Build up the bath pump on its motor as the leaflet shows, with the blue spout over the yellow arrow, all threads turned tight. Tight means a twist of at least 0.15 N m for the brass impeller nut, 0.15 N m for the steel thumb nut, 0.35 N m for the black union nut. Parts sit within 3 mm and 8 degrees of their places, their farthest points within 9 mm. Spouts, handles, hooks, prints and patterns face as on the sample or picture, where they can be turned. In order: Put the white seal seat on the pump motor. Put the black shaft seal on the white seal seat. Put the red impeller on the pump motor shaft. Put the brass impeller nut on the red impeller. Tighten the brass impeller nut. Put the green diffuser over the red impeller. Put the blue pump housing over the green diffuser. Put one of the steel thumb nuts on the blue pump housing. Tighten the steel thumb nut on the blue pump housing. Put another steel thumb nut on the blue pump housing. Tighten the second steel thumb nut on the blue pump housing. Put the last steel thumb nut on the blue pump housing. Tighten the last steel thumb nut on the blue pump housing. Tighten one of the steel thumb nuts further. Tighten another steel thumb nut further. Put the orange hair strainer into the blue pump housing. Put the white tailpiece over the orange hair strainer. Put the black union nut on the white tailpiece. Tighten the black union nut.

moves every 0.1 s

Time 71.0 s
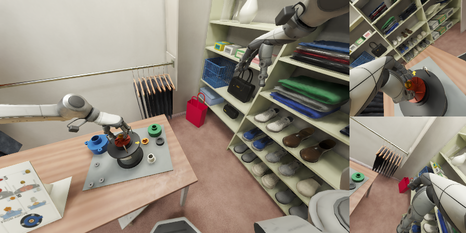C543 R567541351500600500486500599104t509490633i525612635m507613635r489613631e640534297 L432618342500600499404500471031t515473635i525425636m506426636r489457571e361531276

hold
L500499499501502500500t500497500i500503500m500502500
L500499498500505500500t501494500i500507500m500505500
L500499498500513500500m500505500
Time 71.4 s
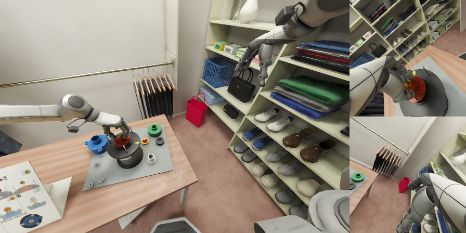C543 R567541351500600500486500599104t509490633i525612635m507613635r489613631e640534296 L432618342500600500404500473027t515471635i525428636m506428636r489457571e361531276

L500500499500522500500t501495500i500506500m500505500
L499500500500536500500t500495499i500503499m500503499
L499500500500548500500t501485495i499507497m500507496r500499497e522511536
L499500500500555500500t501483494i499508497m500508496r500500497
